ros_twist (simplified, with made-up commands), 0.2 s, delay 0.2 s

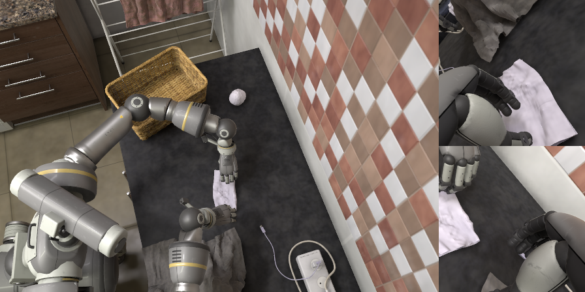R 718 58 121, 0 0 -100, 93 38 0, 56, tips 13 5 105, 18 74 106, 3 74 106, -11 74 103, -23 76 91. L 752 241 45, 1 0 -100, 5 100 0, 28, tips 12 -19 105, 18 -59 105, 3 -60 105, -11 -60 102, -23 -62 92. Camera 708 -334 1529, 2 42 -91, 99 -10 -2

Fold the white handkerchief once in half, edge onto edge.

right_twist: {linear: {x: 0.000, y: 0.000, z: 0.000}, angular: {x: 0.00, y: 0.00, z: 0.00}}
right_gripper: {position: 0.057}
right_thumb: {thumb_x: 0.000, thumb_y: 0.000, thumb_z: 0.000}
right_index: {index_x: 0.000, index_y: 0.000, index_z: 0.000}
right_middle: {middle_x: 0.000, middle_y: 0.000, middle_z: 0.000}
right_ring: {ring_x: 0.000, ring_y: 0.000, ring_z: 0.000}
right_little: {little_x: 0.000, little_y: 0.000, little_z: 0.000}
left_twist: {linear: {x: 0.002, y: 0.001, z: -0.050}, angular: {x: 0.00, y: 0.00, z: 0.00}}
left_gripper: {position: 0.028}
left_thumb: {thumb_x: 0.000, thumb_y: 0.000, thumb_z: 0.000}
left_index: {index_x: 0.000, index_y: 0.000, index_z: 0.000}
left_middle: {middle_x: 0.000, middle_y: 0.000, middle_z: 0.000}
left_ring: {ring_x: 0.000, ring_y: 0.000, ring_z: 0.000}
left_little: {little_x: 0.000, little_y: 0.000, little_z: 0.000}
